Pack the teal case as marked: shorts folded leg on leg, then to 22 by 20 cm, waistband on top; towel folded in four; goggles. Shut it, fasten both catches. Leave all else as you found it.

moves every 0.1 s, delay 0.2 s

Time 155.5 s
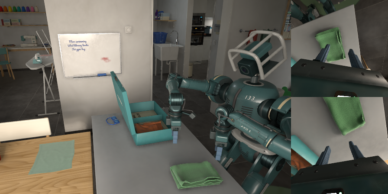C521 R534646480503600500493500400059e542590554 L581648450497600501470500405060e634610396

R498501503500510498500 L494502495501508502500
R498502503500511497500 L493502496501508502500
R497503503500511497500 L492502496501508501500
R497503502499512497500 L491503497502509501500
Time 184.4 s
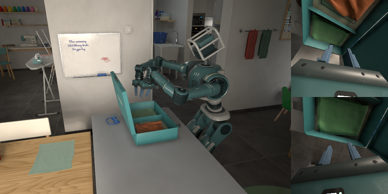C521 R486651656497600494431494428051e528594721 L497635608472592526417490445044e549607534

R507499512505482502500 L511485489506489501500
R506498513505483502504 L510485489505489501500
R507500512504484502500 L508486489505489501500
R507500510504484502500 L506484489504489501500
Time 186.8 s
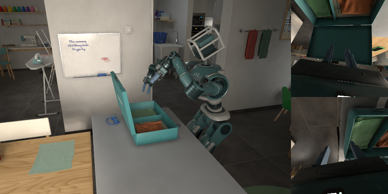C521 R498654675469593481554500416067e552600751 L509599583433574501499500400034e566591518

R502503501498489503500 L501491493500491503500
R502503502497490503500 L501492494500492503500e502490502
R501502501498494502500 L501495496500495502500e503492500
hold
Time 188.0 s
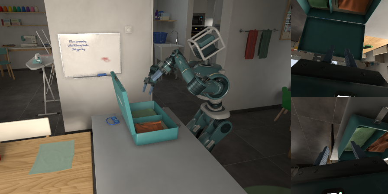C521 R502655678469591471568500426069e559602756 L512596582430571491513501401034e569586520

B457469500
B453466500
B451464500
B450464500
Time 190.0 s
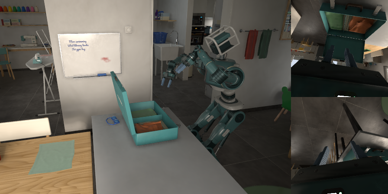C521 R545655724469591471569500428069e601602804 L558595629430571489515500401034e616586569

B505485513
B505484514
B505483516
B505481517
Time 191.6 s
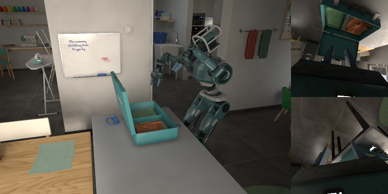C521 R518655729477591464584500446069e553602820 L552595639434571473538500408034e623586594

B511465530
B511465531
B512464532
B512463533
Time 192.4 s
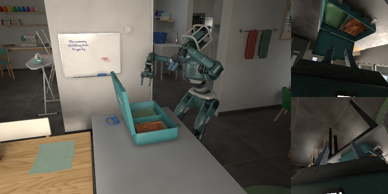C521 R497655728484591461592500462069e519602824 L547595646440571462554500416034e624586612

B513459535
B513459536
B513459536
B513459536
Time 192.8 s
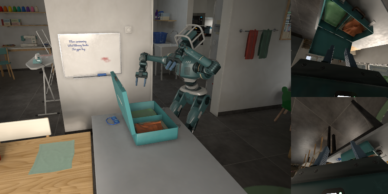C521 R485655726488591459596500472069e497602823 L543595649444571456562500422034e624586624

B513459536
B513459537
B513459537
B514458537
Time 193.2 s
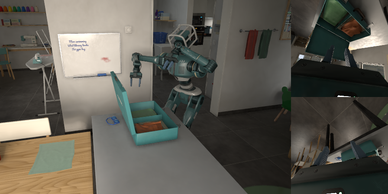C521 R471655722493591458599500483069e468602819 L538595653450571450571500430034e621586639

B514458537
B513458537
B513458536
B513459536
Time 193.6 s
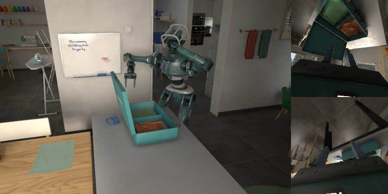C521 R461655717497591458600500493069e451602815 L534595655455571445578500437034e618586648

B513459536
B513459536
B513459536
B513460535
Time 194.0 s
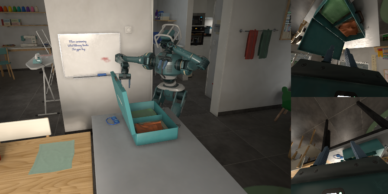C521 R448655711502591458600500505069e424602805 L528595657462571440585500447034e612586662

B513461535
B512461534
B512462534
B512462533
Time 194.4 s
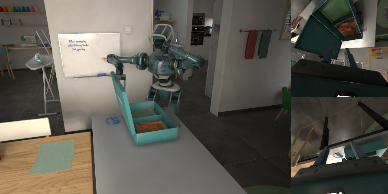C521 R439655704506591458599500514069e409602798 L524595658468571437589500455034e608586669

B512463533
B511464532
B511465531
B511465530
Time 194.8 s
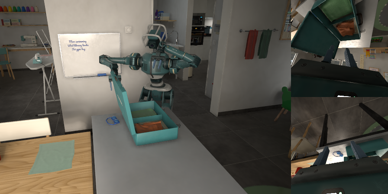C521 R429655696511591459597500525069e387602784 L519595659475571434594500465034e600586681

B511466529
B510468528
B509469528
B509470527
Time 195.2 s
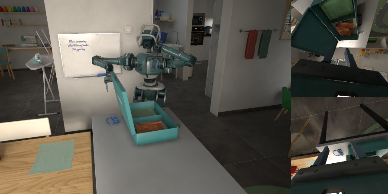C521 R423655689514591460595500532069e376602775 L515595660480571432596500472034e595586686

B509471526
B509472524
B508473523
B508474522
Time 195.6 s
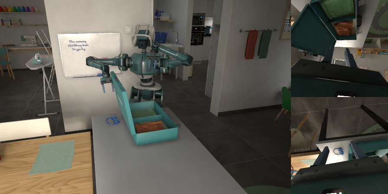C521 R417655682517591461592500540069e364602764 L511595660485571431598500480034e589586693

B507476522
B507477520
B507478519
B506480518
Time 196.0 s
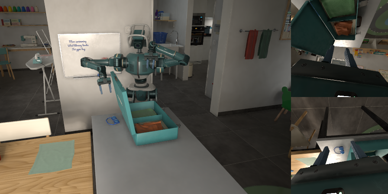C521 R413655676519591462589500546069e354602753 L508595660490571430599500486034e583586698

B505482517
B505483515
B505484513
B504486512
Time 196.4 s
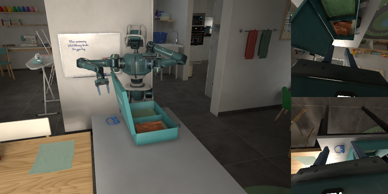C521 R410655670521591463586500551069e345602743 L505595660494571430600500492034e577586702

B504487511
B503489510
B503490508
B502492507
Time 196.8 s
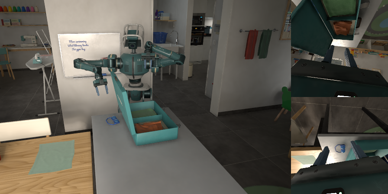C521 R407655666523591464585500553069e340602737 L504595659496571429600500495034e574586704

B502494505
B501496504
B501497503
hold
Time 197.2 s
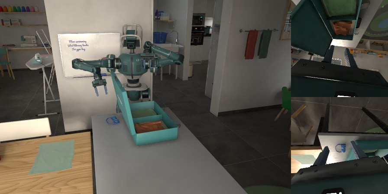C521 R406655665523591464584500555069e339602735 L503595659497571429600500497034e573586705

hold
hold
R503503492501502500507
R506507483502504500518
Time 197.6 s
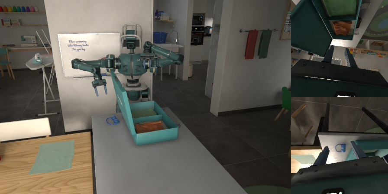C521 R406655664523591465583500555069e338602734 L503595659498571429600500497034e572586706

R509512474504506501500
R511515468504507501519
R515519461505508501500
R517522456506509501509
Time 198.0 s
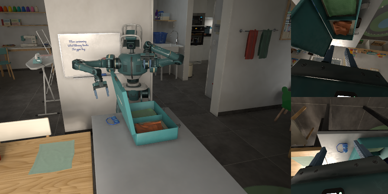C521 R409659656520592467587498549092e342602727 L503595659498571429600500497034e572586706

R519525455507509502500
R519526457506509502500e542505459
R518525463505507502500
R516522469504505502505
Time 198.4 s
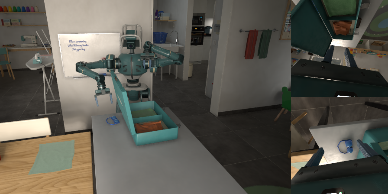C521 R417669638515595474592496538105e355604708 L503595659498571429600500497034e572586706

R513518476503504502500
R509513482502503501500
R505507490
hold
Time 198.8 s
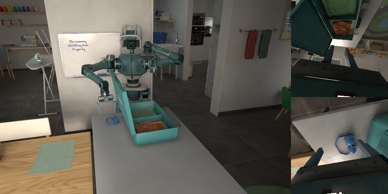C521 R423678626510597479595496531110e371608696 L503595659498571429600500497034e572586706

R500500500500500500500
hold
hold
R503502497502500501500
R507504493503501501500
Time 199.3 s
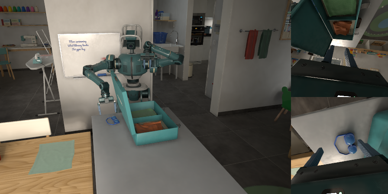C521 R424679625510597479595496530110e374609695 L503595659498571429600500497034e572586706

R511509490505501502500
R512514489506501502500
R510519491506500502500
R506521493505500502500
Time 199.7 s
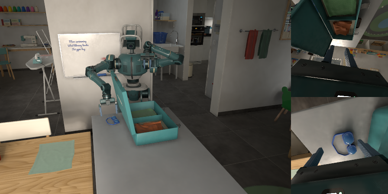C521 R427682622508599485596497529110e380610692 L503595659498571429600500497034e572586706

R503518496504500501500
R501513498502500501500
R500507500
hold
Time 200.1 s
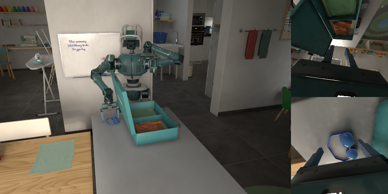C521 R429690619506600492596496528110e392616688 L503595659498571429600500497034e572586706

hold
hold
R500500500500500500497
hold
R500501500500500500497
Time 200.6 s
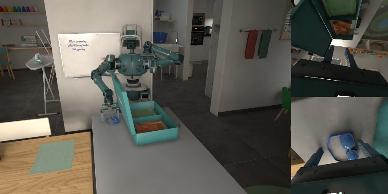C521 R429691620506600492596497528110e393617688 L503595659498571429600500497034e572586706

hold
R500501500500500500497
hold
R501501501500500500497
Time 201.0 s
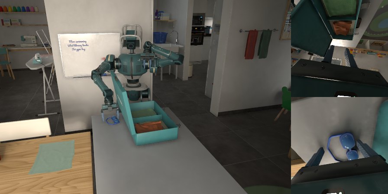C521 R429691620506600492596497528104e393617688 L503595659498571429600500497034e572586706

hold
hold
hold
hold
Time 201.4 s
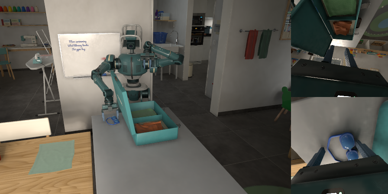C521 R429691620505600492596498529098e393617688 L503595659498571429600500497034e572586706

hold
R500501500501500499497
hold
R501501500500500499497
hold
R501501500500500500497
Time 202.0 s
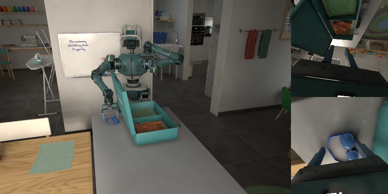C521 R429691620505600493596497528095e393617688 L503595659498571429600500497034e572586706

hold
R501501500500500499497
hold
R501500500500500499497
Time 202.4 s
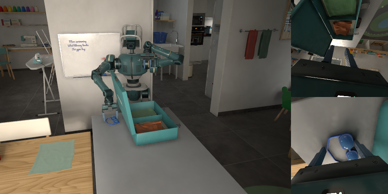C521 R429691620505600493596498528089e393617688 L503595659498571429600500497034e572586706

hold
hold
hold
R498495502
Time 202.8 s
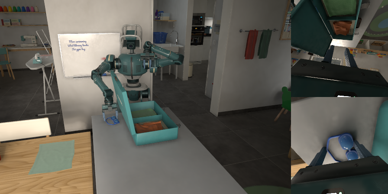C521 R429691620505600492596497528086e393617688 L503595659498571429600500497034e572586706

R495488504
R490481509
R488479515499500500500
R485480521497501500500
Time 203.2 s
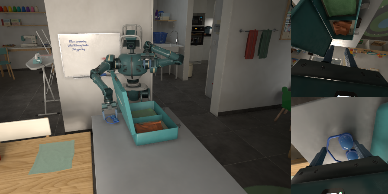C521 R427687622506600492596497528086e388614689 L503595659498571429600500497034e572586706

R484483525496501500500
R487489523496501499500
R491495517497501499500
R496499509
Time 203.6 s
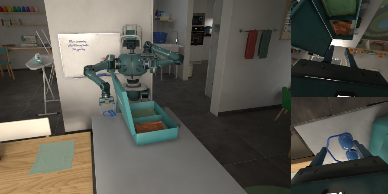C521 R422680630506599487596498527086e376609694 L503595659498571429600500497034e572586706

R499499503
hold
hold
R497495512499500500500 L500494500499500501500
R494490524498501500500 L501488500
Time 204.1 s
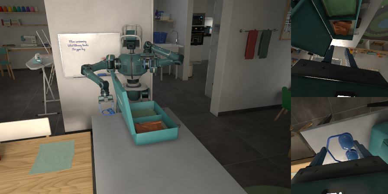C521 R420679633506599485596498527086e370608697 L503595659498571429600500497034e572586706

R492488529497501500500 L501485501498500502500
R493488528498501500500 L500486501498500502500
R494488526498501500500 L500487499498500502500
R494488526498501500500e483489516 L500486500498500502500
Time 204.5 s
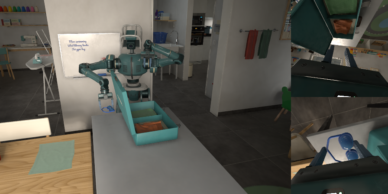C521 R418676641506598482597499526086e363605702 L503591659496570428600502497034e572585706

R494488526498501500500e484490516 L500486500
R495488525498501500500 L500486500499500502500
R496488523498501500500 L499486500499500502500
R497488523498501500500 L499487500499500503500
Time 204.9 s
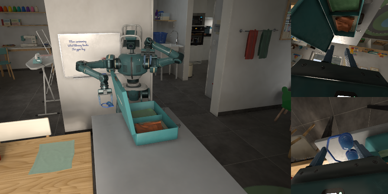C521 R416670652505598478597500524086e355602709 L503585659495568427600505497034e572583706

R505486525498502499500 L499485500500499503500
R516486528499502499500 L498484499500499503500e498488504
R526487528499502500500 L497485499500499503500e499485506
R534488526499501500500 L498488500500499503500e499488506
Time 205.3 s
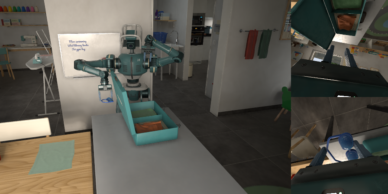C521 R415665662506597475597500522086e350600715 L503580659492567426600509497034e571581707

R537490521499501500500 L499492500
R539492515500501500500
R542494510501501500500
R544495507501501500500
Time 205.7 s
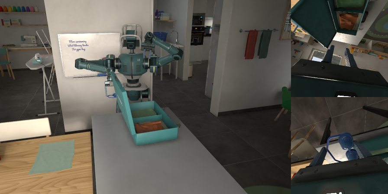C521 R429659673505596473598500520086e355597710 L502574659491567426599512499034e570576709

R545497505501501500500e543492473
R544497504e543492477
R541498501501500500500
R539499496502501500500
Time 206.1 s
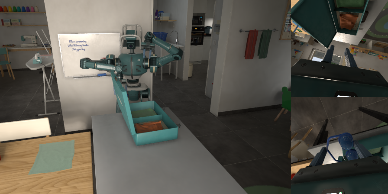C521 R447657676505596474598500518086e371594698 L502574659491567426599512499034e570576709

R538500489502501500500 L500499500
R537500481502501500500
R535499475503500500500
R533499471503500500500
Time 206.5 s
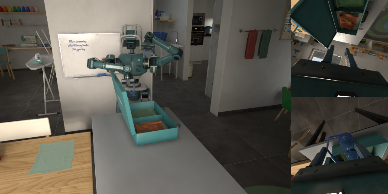C521 R464657674504597476599500517086e388593690 L502574659491567426599512499034e570576709

R529500470502500500500
R524500469502500500500
R520501468502500500500
R518503467502500500500
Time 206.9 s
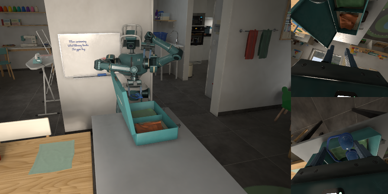C521 R478657663503598481599500517086e403595687 L502574659491567426599512499034e570576709

R516505467502500500500
R514506468
R511509473501500500500
R509511478
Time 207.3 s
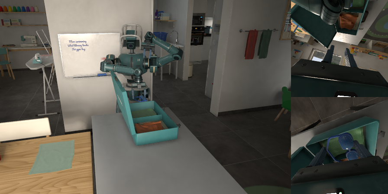C521 R486658649502599485599500516086e416598687 L502574659491567426599512499034e570576709

R507515484501500500500
R505519488
R503524492
R502526495500500500500
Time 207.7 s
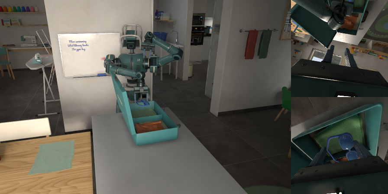C521 R490664640502599488599500516086e428605688 L502574659491567426599512499034e570576709

R501518497
R500507499
hold
hold
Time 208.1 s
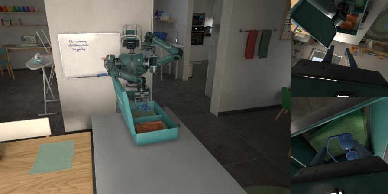C521 R491673638502599488599500516086e430609689 L502574659491567426599512498034e570576709

R500503500501500499500
R499508501502500499500
R499514501503500499500
R499518502503500499500
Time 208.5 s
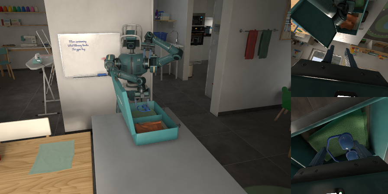C521 R491673638502599488599500516086e430609689 L502574659491567426599512498034e570576709

R499521502
R499520501500500499500
R500516501
R500511500
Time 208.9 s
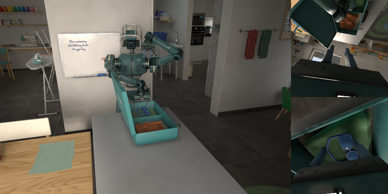C521 R490682639503600492599498516086e430615689 L502574659491567426599512498034e570576709

R500506500
hold
hold
R500500500500500500513
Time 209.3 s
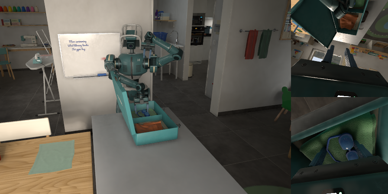C521 R490685639504600492599497516086e431616689 L502574659491566426599512498034e570576709

R500499500
hold
hold
hold
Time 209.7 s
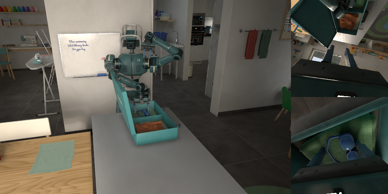C521 R490685639504600492599497516099e430616689 L502574659491567426599512498034e570576709

hold
R499491500
R499481500
R499471501
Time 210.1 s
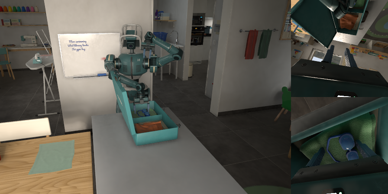C521 R490684639504600491599497516099e430615689 L502574659491567426599512498034e570576709

R499465504499500500500
R496459510497500500500
R493458516495500501500
R488465524494500501500
